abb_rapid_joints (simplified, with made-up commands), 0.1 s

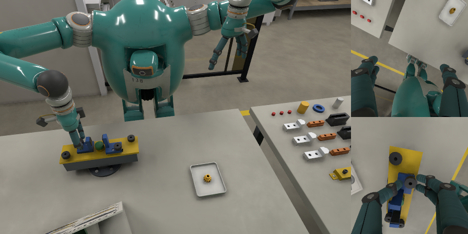R joints 82 77 -64 116 -85 88 45, 418 -262 966, -1 0 -100, -98 -21 1, 27, tips 0 -23 145, 12 22 147, -12 20 146. L joints 110 95 -60 128 -55 103 -1, 300 270 1151, 1 0 -100, 42 -91 1, 126, tips 0 75 145, 12 -74 147, -12 -74 147. Torso joints 469. Base. Camera 939 -50 1548, -69 15 -70, 20 98 2
T_ROB_R: MoveAbsJ [82.4,77.5,-64.3,115.6,-84.7,88.3,44.7], v10, fine, tool0;
T_ROB_R: g_MoveTo 27.0;
T_ROB_R: Set_thumb [0.0,-22.8,144.9];
T_ROB_R: Set_index [11.5,22.2,146.7];
T_ROB_R: Set_middle [-11.5,20.4,146.1];
T_ROB_L: MoveAbsJ [109.9,94.9,-60.3,127.8,-54.9,102.6,-1.4], v10, fine, tool0;
T_ROB_L: g_MoveTo 126.1;
T_ROB_L: Set_thumb [0.0,75.1,145.4];
T_ROB_L: Set_index [11.5,-74.0,146.6];
T_ROB_L: Set_middle [-11.5,-74.0,146.6];
Set_torso [469.4];
Set_base [0.0,0.0,0.0];

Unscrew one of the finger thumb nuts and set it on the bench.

T_ROB_R: MoveAbsJ [82.3,77.8,-64.1,115.7,-84.6,88.2,67.5], v20, fine, tool0;
T_ROB_R: g_MoveTo 32.9;
T_ROB_R: Set_thumb [0.0,-25.3,144.8];
T_ROB_R: Set_index [11.5,24.2,146.7];
T_ROB_R: Set_middle [-11.5,25.1,146.1];
